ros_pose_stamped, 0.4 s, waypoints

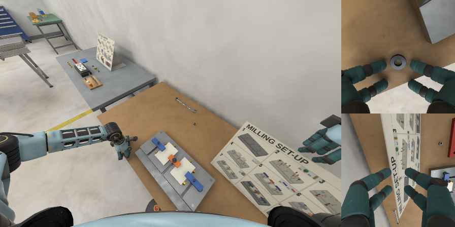R 270 -449 319, 0 0 -100, -57 82 0, 22, tips 19 -19 131, 19 19 131, -19 19 131, -19 -19 131. L 406 267 -7, 0 0 -100, -97 -24 0, 33, tips 19 25 109, 19 -24 109, -19 -24 109, -19 24 109. Base. Head 0 50. Camera 129 -1 669, 65 0 -76, 0 -100 0
right_pose: {position: {x: 0.2705, y: -0.4486, z: 0.3192}, orientation: {x: 0.298, y: -0.954, z: -0.001, w: 0.001}}
right_gripper: {position: 0.0224}
right_thumb: {thumb_x: 0.0186, thumb_y: -0.0192, thumb_z: 0.1307}
right_index: {index_x: 0.0186, index_y: 0.0193, index_z: 0.1309}
right_middle: {middle_x: -0.0186, middle_y: 0.0188, middle_z: 0.1307}
right_ring: {ring_x: -0.0186, ring_y: -0.0193, ring_z: 0.1310}
left_pose: {position: {x: 0.4058, y: 0.2672, z: -0.0071}, orientation: {x: 0.788, y: -0.616, z: 0.002, w: 0.000}}
left_gripper: {position: 0.0329}
left_thumb: {thumb_x: 0.0186, thumb_y: 0.0247, thumb_z: 0.1091}
left_index: {index_x: 0.0186, index_y: -0.0245, index_z: 0.1090}
left_middle: {middle_x: -0.0186, middle_y: -0.0242, middle_z: 0.1090}
left_ring: {ring_x: -0.0186, ring_y: 0.0242, ring_z: 0.1090}
base: {forward: 0.0000, left: 0.0000, turn_left: 0.000}
head: {pan: -0.001, tilt: 0.868}

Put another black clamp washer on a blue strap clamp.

right_pose: {position: {x: 0.2707, y: -0.4484, z: 0.3193}, orientation: {x: 0.298, y: -0.954, z: -0.001, w: 0.002}}
right_middle: {middle_x: -0.0186, middle_y: 0.0189, middle_z: 0.1307}
right_ring: {ring_x: -0.0186, ring_y: -0.0194, ring_z: 0.1310}
left_pose: {position: {x: 0.4058, y: 0.2671, z: -0.0075}, orientation: {x: 0.788, y: -0.616, z: 0.002, w: 0.000}}
left_gripper: {position: 0.0204}
left_thumb: {thumb_x: 0.0186, thumb_y: 0.0175, thumb_z: 0.1090}
left_index: {index_x: 0.0186, index_y: -0.0176, index_z: 0.1090}
left_middle: {middle_x: -0.0186, middle_y: -0.0173, middle_z: 0.1089}
left_ring: {ring_x: -0.0186, ring_y: 0.0173, ring_z: 0.1089}
base: {forward: 0.0000, left: -0.0001, turn_left: 0.000}
